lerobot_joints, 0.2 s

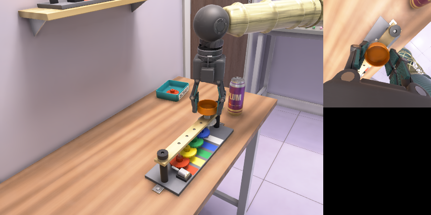R joints 117 35 82 106 -67 -91 -51, 670 -56 127, 0 0 -100, -86 -51 0, 56. Torso joints 399. Camera 294 456 488, 65 -57 -50, -69 -72 -6
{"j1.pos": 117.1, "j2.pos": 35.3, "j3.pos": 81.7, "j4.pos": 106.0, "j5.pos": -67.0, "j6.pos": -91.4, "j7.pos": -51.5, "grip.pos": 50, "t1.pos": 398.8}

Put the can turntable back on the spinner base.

{"j1.pos": 116.7, "j2.pos": 35.5, "j3.pos": 81.2, "j4.pos": 106.5, "j5.pos": -67.4, "j6.pos": -90.6, "j7.pos": -51.4, "grip.pos": 42, "t1.pos": 398.8}
